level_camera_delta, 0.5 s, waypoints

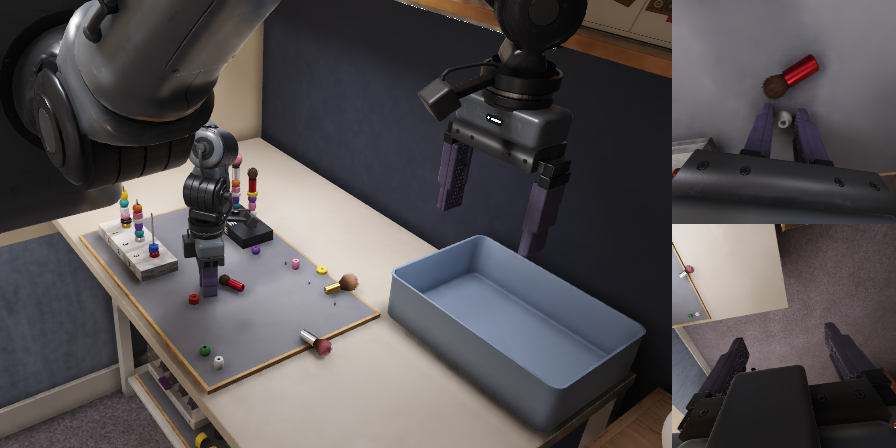R 176 306 573, 0 100 0, 63 0 -78, 94. L -195 768 1075, 0 100 0, 32 0 -95, 26. Base. Camera 792, 4 49 87, 100 -7 0

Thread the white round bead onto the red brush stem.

L497485502500501500489 B500500500
